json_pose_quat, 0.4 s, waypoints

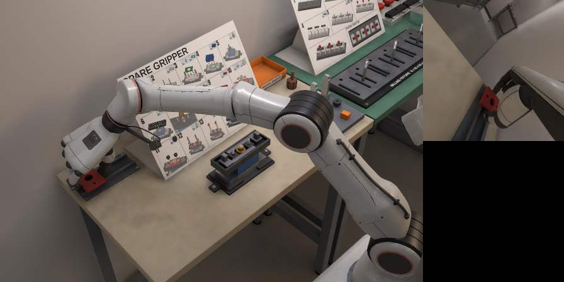R 737 399 32, 41 1 -91, -3 100 0, 31, tips 21 30 177, 21 104 178, 9 61 91, -14 58 81, -31 58 74. Base. Camera -169 690 942, 58 -46 -67, -65 -76 -4
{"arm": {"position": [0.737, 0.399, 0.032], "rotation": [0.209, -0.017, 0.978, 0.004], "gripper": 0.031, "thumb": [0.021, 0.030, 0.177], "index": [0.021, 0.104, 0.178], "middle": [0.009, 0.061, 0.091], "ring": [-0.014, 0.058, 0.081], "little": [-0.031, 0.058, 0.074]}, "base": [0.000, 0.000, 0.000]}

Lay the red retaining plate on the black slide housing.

{"arm": {"position": [0.736, 0.399, 0.065], "gripper": 0.017, "thumb": [0.022, 0.044, 0.175], "index": [0.023, 0.091, 0.176], "middle": [0.009, 0.063, 0.089], "ring": [-0.014, 0.060, 0.079], "little": [-0.031, 0.059, 0.072]}}
